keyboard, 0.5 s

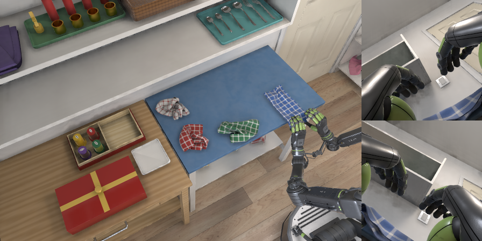R 634 1390 902, -71 -1 70, -9 -99 -10, 68, tips 15 5 124, 21 88 125, 4 88 125, -13 88 122, -27 89 109. L 565 1386 867, -22 1 98, -13 99 -4, 68, tips 15 -5 124, 21 -89 126, 4 -88 125, -13 -88 122, -28 -91 108. Base. Camera 2206, -3 84 54, 100 4 0

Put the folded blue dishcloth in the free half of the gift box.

R> f2 x13 thumb 0 7 0 index 0 -8 0 middle 0 -7 0 ring 0 -7 0 little -1 -5 0 L> a1 f2 x12 thumb 0 -8 0 index 0 6 0 middle 0 7 0 ring 0 7 0 little 0 8 1
